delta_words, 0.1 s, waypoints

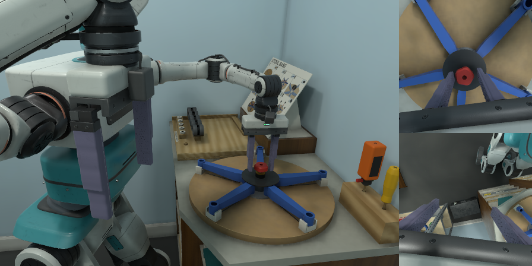R -104 227 368, 0 100 0, 22 0 98, 128. L 195 464 829, 0 100 0, -100 0 -6, 56. Base. Camera 1350, 0 39 92, 100 0 0

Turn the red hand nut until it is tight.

R down 1 L down 1 away 1 cw 1 close 40 B501500500
